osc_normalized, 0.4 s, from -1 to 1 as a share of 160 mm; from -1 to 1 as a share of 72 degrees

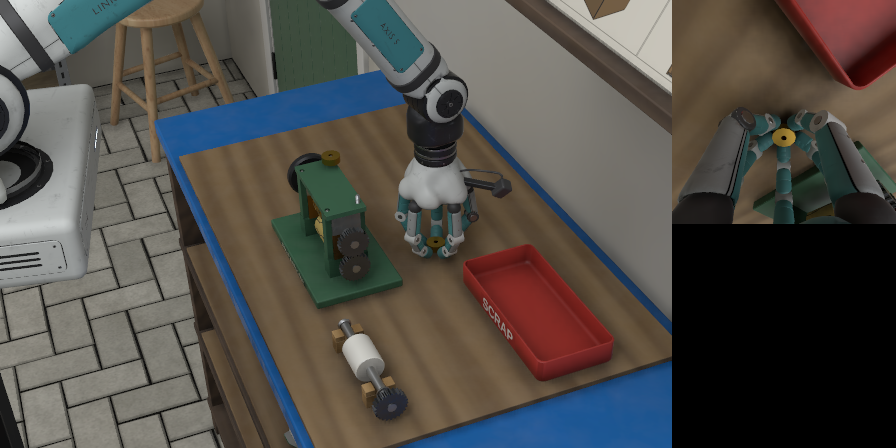R 612 201 24, 0 0 -100, -100 -8 0, 26, tips 0 -21 146, 19 -5 147, 12 17 146, -13 16 146, -19 -6 146. Base. Camera 362 -1067 986, 7 81 -58, 99 -12 -6

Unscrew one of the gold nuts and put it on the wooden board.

[0.000, 0.000, 0.000, 0.000, 0.000, 0.000, 0.52, 0.000, -0.045, -0.001, 0.059, -0.024, -0.003, 0.031, 0.036, 0.001, -0.028, 0.046, 0.001, -0.057, -0.013, 0.001, 0.000, 0.000, 0.000]
